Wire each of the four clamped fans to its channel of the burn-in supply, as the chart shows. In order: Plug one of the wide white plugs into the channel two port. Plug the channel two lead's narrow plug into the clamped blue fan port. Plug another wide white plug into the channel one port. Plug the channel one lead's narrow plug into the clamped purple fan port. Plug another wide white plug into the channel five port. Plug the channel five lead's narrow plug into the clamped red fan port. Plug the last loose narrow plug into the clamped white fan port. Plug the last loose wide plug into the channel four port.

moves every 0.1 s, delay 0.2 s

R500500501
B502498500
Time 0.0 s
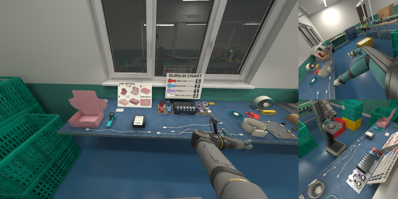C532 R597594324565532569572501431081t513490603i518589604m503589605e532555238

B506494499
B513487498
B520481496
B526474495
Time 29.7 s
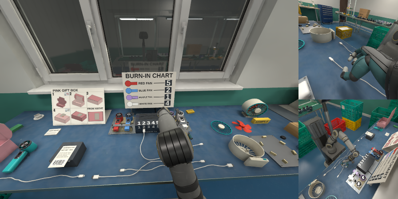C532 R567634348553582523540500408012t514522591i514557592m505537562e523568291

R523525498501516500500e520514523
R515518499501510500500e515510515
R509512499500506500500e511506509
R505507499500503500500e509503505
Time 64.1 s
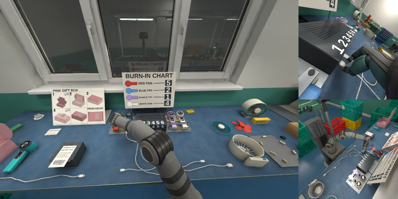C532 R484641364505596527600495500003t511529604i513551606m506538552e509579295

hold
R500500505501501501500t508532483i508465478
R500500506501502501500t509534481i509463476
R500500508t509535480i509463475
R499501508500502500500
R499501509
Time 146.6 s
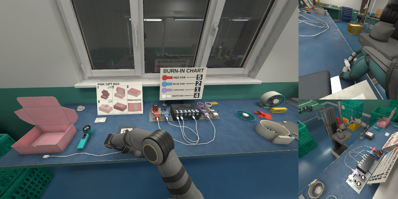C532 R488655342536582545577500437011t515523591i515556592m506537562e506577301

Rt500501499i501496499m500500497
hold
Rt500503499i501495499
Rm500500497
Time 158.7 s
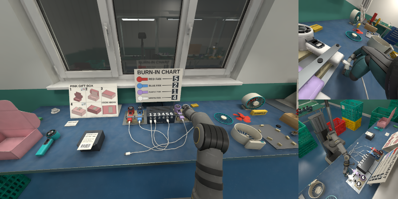C532 R593648401499592540600497509001t515529589i515548591m506538552e555576306

R500499496
R500501495500499500500t502518489i504482487
R499501496t501514492i503485490m500500499
Rt500510495i502489493
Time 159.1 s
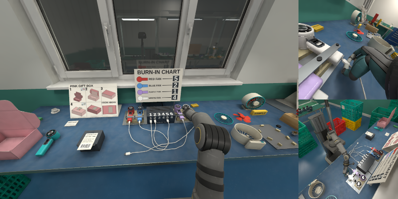C532 R592648400499592540599497511001t517530589i515548591m506538552e555575305

Rt501508496i502490494
R500500499
Rt501509496m500500501
hold
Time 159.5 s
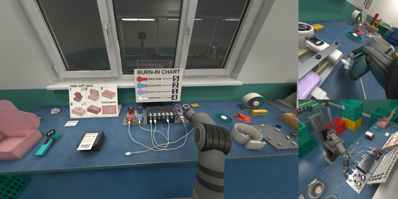C532 R592648399498592540599497511001t516529590i518548592m506538552e555574304

hold
hold
R501499492500501500500
R501499484500502500500
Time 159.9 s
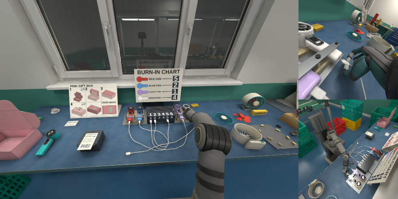C532 R592648399498592540599497511002t515529590i518547591m506538552e555574304

R501499479502509499500
R501500479504516499500
R501501481505521499500
R502501482506523499500t503511495i500489492
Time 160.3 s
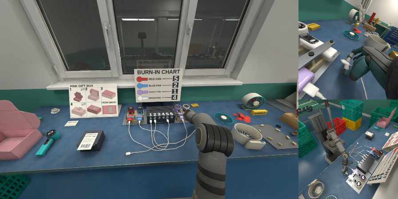C532 R592648393502591542600496503002t515529590i518547591m506538552e553571302

R502502483506523499500t503509496i500490493
R503503483506524499500i500490494
R505504484505524499500i502491495
R506505484505524499500
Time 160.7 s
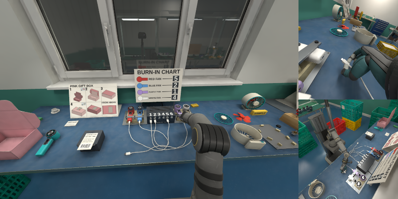C532 R594648387515587546597496476002t517528590i516547591m506538552e550571302

R507505485505524499500
R507506486505524499500
R507509489506523499500
R506513492505521499500
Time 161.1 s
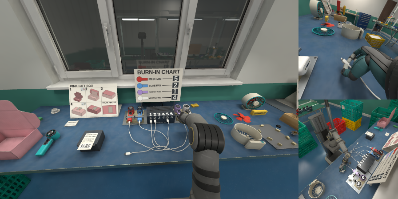C532 R596650382529584545587498450002t517528590i516547591m506538552e549573305

R505516496504515500500
R504518499
R502515500
R501511501
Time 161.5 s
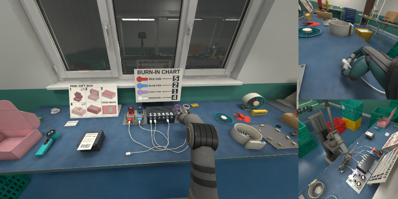C532 R598655380538582543575500434002t517528590i516547591m506538552e549578309

R500507500
R500504500
hold
hold
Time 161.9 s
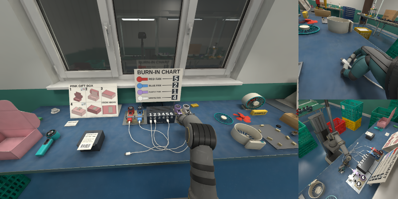C532 R598658380538582543575500434002t518528590i516547591m506538552e549579310

Rt499510496i502491494
hold
hold
Rt500505498i500495497
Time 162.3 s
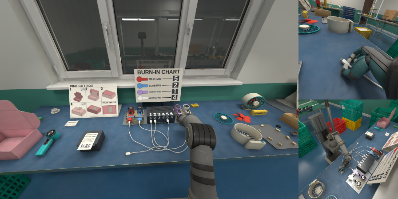C532 R598658380538582543575500434002t517528590i516547591m506538552e549579310

Rt501500500i499500500
Rt501499500i500501500
Rt501498500i500501500
Rt500498499i500502499
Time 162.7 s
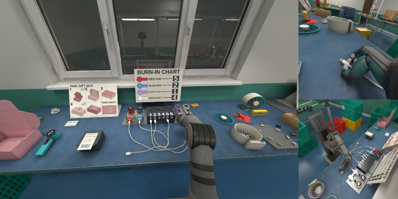C532 R598658380538582543575500434004t517527591i515549592m506538552e549579310

Rt500497500i500503500
Rt499494501i499508500m500499504
Rt498496500m500498506
Rt498498500m500498506
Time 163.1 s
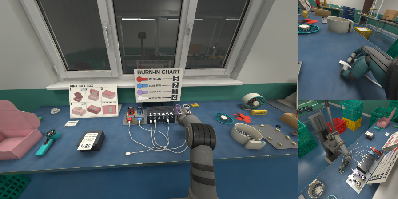C532 R598658380538582543575500434009t517523591i515553591m506538553e549579310

Rt498500500m500500505
Rm500500504
hold
hold
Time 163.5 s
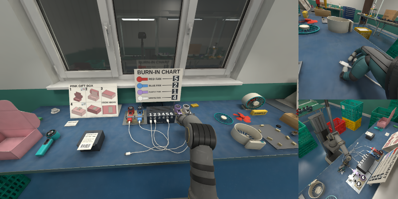C532 R598658380538582543575500434013t515521591i514557591m506536561e549579310

R501500502500503500500
R501500504500506500500
R501501504
R500502502
R500502501500501500500
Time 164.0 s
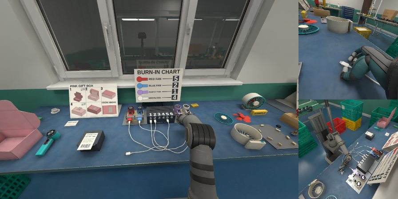C532 R599658381539582542572500431013t514521591i514557591m506536562e550581312

hold
hold
hold
Rt500505500i500495500
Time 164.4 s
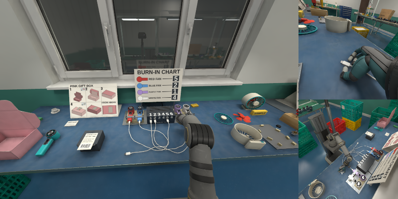C532 R599659381540582541571500430013t515522591i514557591m506536562e550581312

hold
hold
Ri501496500
Ri500496501
Rt499502500i500496501
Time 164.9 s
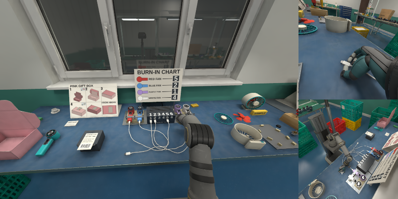C532 R599659381540582541571500430006t515526591i515552591m506536562e550581312

Rt499502500i500495500
Rt500501500i501495500
Rt500501498i500497498
Rt501507496i502493495m500500498
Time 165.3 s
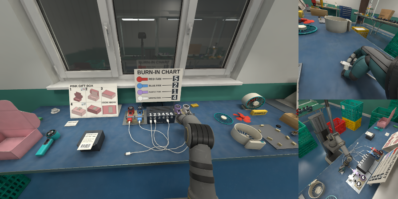C532 R599658381540582541571500430003t515527591i515548592m506536562e550581312

R500500500t502514492i503488491m500500497
R500498500t502515492i503487491
R500494500t501510495i502491494m500500497
R499487501t500507497i501494497
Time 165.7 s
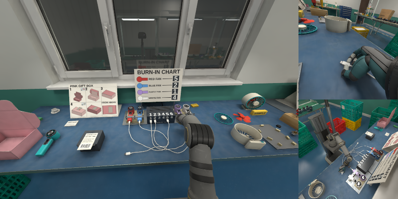C532 R599659381540582541571500430002t515527590i515548591m506536559e550581312

R498480502m500500497
R496471504
R495465505m500500497
R495468505
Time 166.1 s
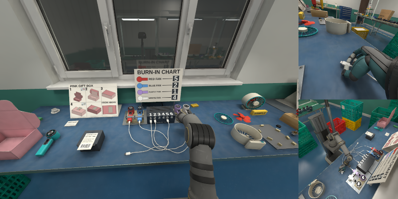C532 R598653381540582541571500430002t515528590i515548592m506536556e549579311

R496476504t501508497i501492496
R498487502m500501499
hold
hold
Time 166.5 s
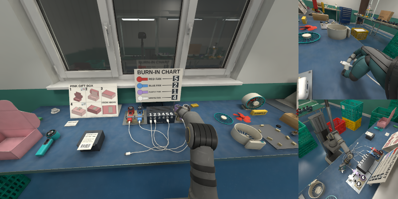C532 R596644383540582541571500430002t515528590i515548592m506537554e549577309

hold
R500500501500496500500
R499500502500491500500t501510496i502490495m500501499
R499500503500484500500i502490494
R499501503500480500500i502489494e497485485
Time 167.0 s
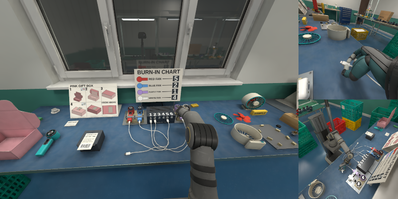C532 R596644383539582542573500431002t515528590i515548592m506537553e549576308

R499500504500477500500
R498500504500476500500t502511495
R498500504500476500500
R499501504500476500500
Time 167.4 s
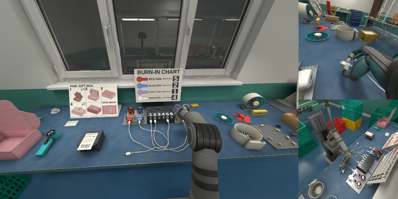C532 R595644385529582549586500449002t515528590i518547592m506538553e548571303

R498501504500476500500
R499501504500476500500
R499500504500476500500
R499500505500477500500
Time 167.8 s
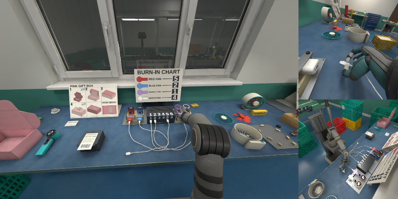C532 R594644386514582555597500475002t515528590i519547592m506538553e549568298

R499501504500480500500
R499500504500484501500
R499500502500489501500
R500500502500493501500
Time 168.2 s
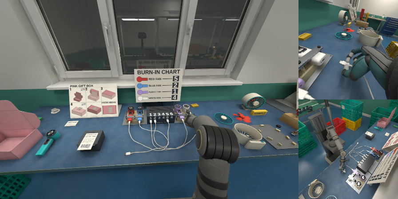C532 R593645388499582557600500503002t515528590i519547592m506538553e551566294

R500500501500496500500
Rt503511495i499489493
hold
hold
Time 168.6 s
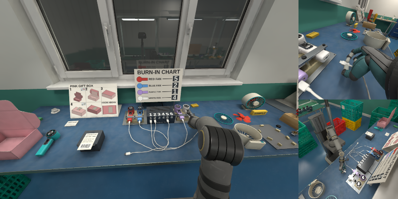C532 R593645388495582557600500509002t515528590i519547592m506538553e551565294

Ri502490494
hold
hold
R500502508498500499500
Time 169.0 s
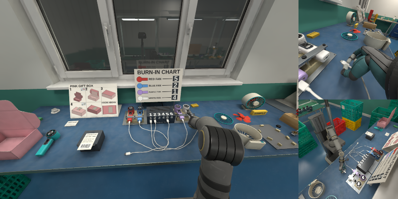C532 R593645388495582557600500509003t517527591i515547592m506538553e551565294

R500505515495500498500
R499507523493501497500
R499507525492501497500
R498505523
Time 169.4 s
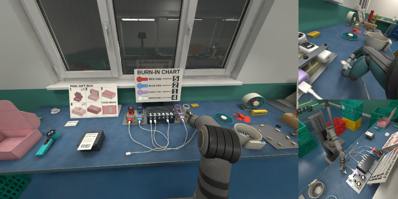C532 R593646392496585553600499509003t517527591i515547592m506538553e552568297

R499503518t501513493i502489493
R500501512t501515491i503487491
R500500508t501515492i502487492
Rt501512494i501489493
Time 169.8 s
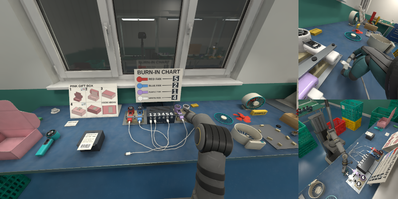C532 R593648398498587549600497509003t517528591i517547592m506538553e554572303

R500499502i502490494
hold
hold
hold
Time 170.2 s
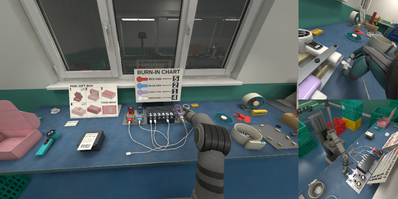C532 R593648400498587549600497509003t517527591i515547592m506538553e554573303

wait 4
R500500501500499500500
R500501501500498500500
R500501502
R501500503500498500500
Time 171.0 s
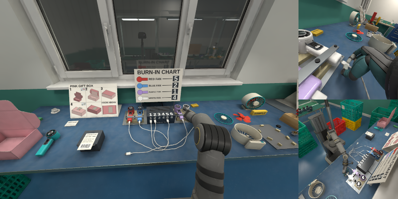C532 R593648400498587549600497509003t517527591i515547592m506538553e554573303

R500500504
R500500505
R500500505500502500500
R499500505500503500500t500514492i503487492
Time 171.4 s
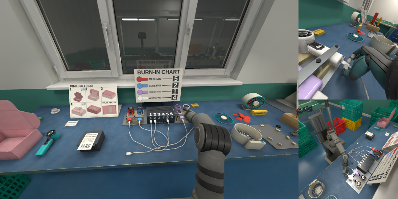C532 R593648401497587549599497511003t517527591i515547592m506538553e554573304

R499500506500504500500t501516491i503486490
R499500506500504500500t502519489i504484488
R500499506500503500500t502521487i504482486
Rt504522485i505480484
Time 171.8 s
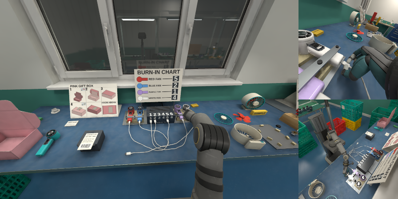C532 R593648402499587549600497507003t515527591i515547592m506538553e554575305

Rt504523484
Ri505479483
Rt505523485
R499501503
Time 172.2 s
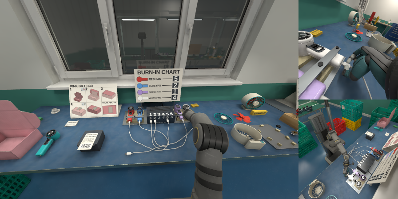C532 R593647402500587549600497505002t513528591i515548592m506538553e554575306

hold
hold
R499500502
R499500501
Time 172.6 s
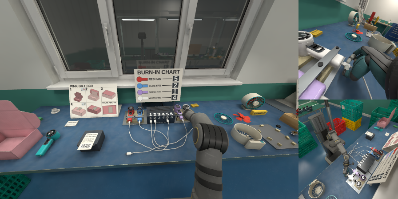C532 R593647402500587549600497505002t513528591i515548593m506538553e554575306

R498500502
R498500504
hold
R498500505
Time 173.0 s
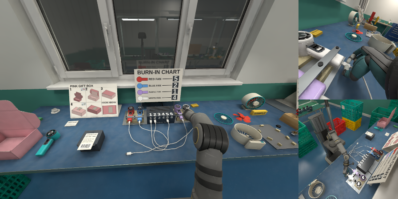C532 R593647402500587549600497505002t513528591i515548593m506538553e554575306

hold
hold
hold
hold
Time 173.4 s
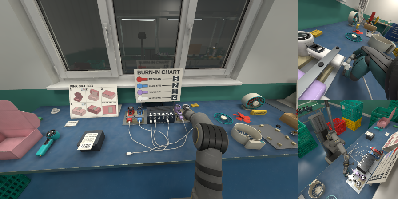C532 R593647403500587549600497505002t513528591i515548593m506538553e554575306

hold
R497500505500502500500
R496500507500504500500
R496500508500505500500
R495500509500505500500
R495500509t508523484
R496500509
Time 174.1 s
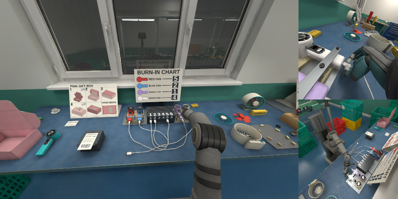C532 R592647403503587549600497500002t512529591i515548593m506538553e553576308

hold
hold
R497501506
hold
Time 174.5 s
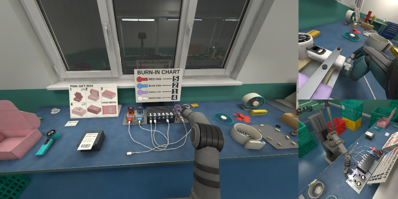C532 R592647404504587549600497498002t513528591i515548593m506538553e553577309

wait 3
R498502507
R499502507
hold
Rt504522485
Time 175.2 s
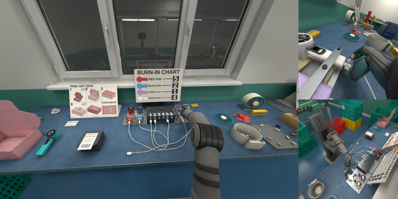C532 R590639401504587549600497498002t513528591i515548593m506538553e551570306

hold
hold
R498503506
hold
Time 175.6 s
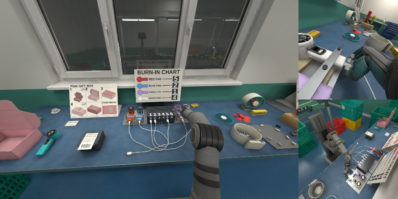C532 R590639402504587549600497498002t512529590i515548593m506538553e551570306

R498503506
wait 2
R500504506
R500505507
hold
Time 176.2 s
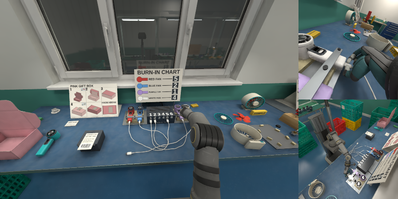C532 R590639402504587549600497498002t511529590i515548593m506538553e551570306

R500505507
hold
hold
hold
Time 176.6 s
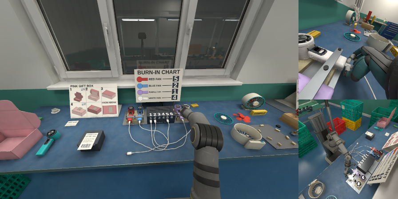C532 R590640402504587549600497498002t510529590i515548593m506538553e551571307

hold
hold
hold
hold
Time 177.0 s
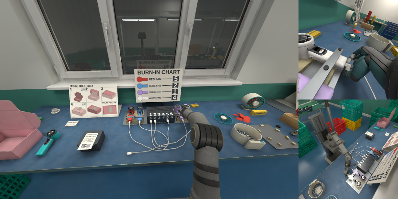C532 R590640403504587549600497498002t510529589i515548593m506538553e551571307

R500502504
R500501503
R500501502
R500500501
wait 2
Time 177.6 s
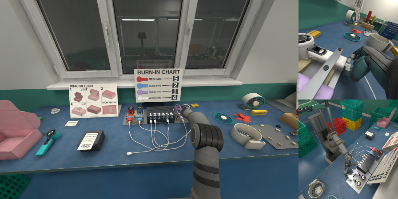C532 R592647405503587549600497498002t510529590i515548593m506538553e554578309

hold
Rt504512494i503488492
Rt500500499i500499500
Rt500499500i500501500
Rt500498500i500502500
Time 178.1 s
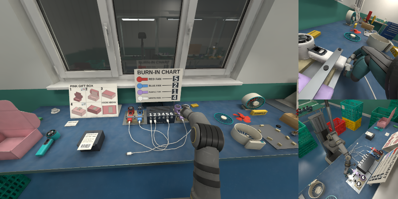C532 R592647405503587549600497499002t510528590i515548593m506538553e554578309

Rt500498500i500503500
R501501501t500497500i500503500
Rt501492500i499511499m500499504
Rt503494501i499511499m500498506
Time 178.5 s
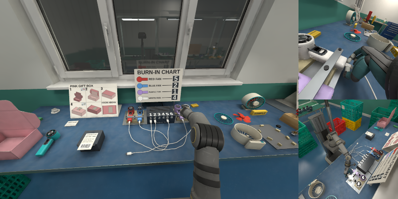C532 R592647405503587549600497499006t510526589i515550592m506538553e554578309

Rt503498501i499509499m500498506
Rt503501501i500501500m500500505
R500497499i500498500m500500504
R500490499t502501500i500497500
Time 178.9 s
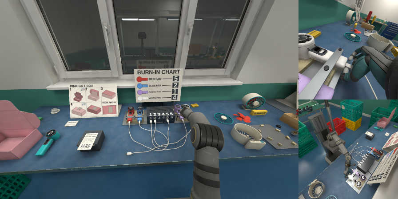C532 R593647405503587549600497499015t512521590i514560591m506536559e554578309

R501480492t503501500
R501469482
R502468475t501500500
R501474477
